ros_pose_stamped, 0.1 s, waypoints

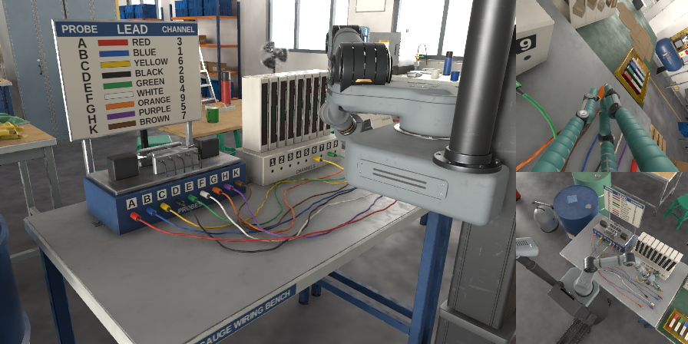R 488 -492 67, 2 -81 -59, 2 -59 81, 18. Base. Camera -257 768 480, 69 -65 -33, -69 -73 0
pose: {position: {x: 0.4878, y: -0.4918, z: 0.0672}, orientation: {x: 0.891, y: 0.015, z: 0.006, w: 0.454}}
gripper: {position: 0.0178}
base: {forward: 0.0000, left: 0.0000, turn_left: 0.000}

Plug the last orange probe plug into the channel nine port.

pose: {position: {x: 0.4874, y: -0.4906, z: 0.0754}, orientation: {x: 0.890, y: 0.041, z: 0.020, w: 0.453}}
gripper: {position: 0.0000}
base: {forward: -0.0009, left: 0.0000, turn_left: 0.000}
